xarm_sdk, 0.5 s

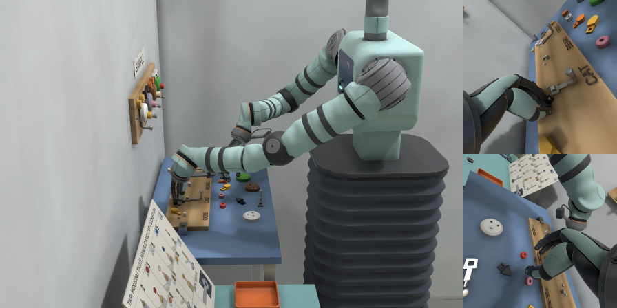R 394 -59 935, 0 0 -100, 70 71 0, 35, tips 13 16 104, 20 63 105, 5 64 105. L 564 -28 869, 8 0 -100, -38 93 -4, 14, tips 12 -25 105, 20 -53 105, 5 -51 104. Base. Camera 410 1533 1639, -1 -93 -37, -100 1 -1
right.set_servo_cartesian([394.3, -59.2, 934.6, 179.7, 0.0, 135.4])
right.set_gripper_position(369)
right.move_thumb(12.8, 15.6, 104.2)
right.move_index(20.0, 62.8, 105.0)
right.move_middle(5.1, 63.6, 104.9)
left.set_servo_cartesian([564.1, -28.5, 869.4, -178.0, 4.4, -157.6])
left.set_gripper_position(147)
left.move_thumb(12.3, -25.4, 104.7)
left.move_index(20.0, -52.5, 104.6)
left.move_middle(5.5, -51.4, 104.2)
base.move(0.0, 0.0, 0.0)

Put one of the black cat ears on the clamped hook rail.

right.set_servo_cartesian([389.8, -59.8, 925.9, 179.9, 1.2, 136.4])
right.set_gripper_position(385)
right.move_thumb(12.9, 14.7, 104.2)
right.move_index(19.9, 63.1, 105.0)
right.move_middle(5.1, 64.1, 104.9)
left.set_servo_cartesian([560.3, -23.6, 883.7, -178.0, 4.0, -156.7])
left.set_gripper_position(304)
left.move_thumb(12.2, -17.4, 104.7)
left.move_index(20.1, -59.8, 104.6)
left.move_middle(5.5, -59.5, 104.6)
base.move(0.1, 0.1, 0.0)
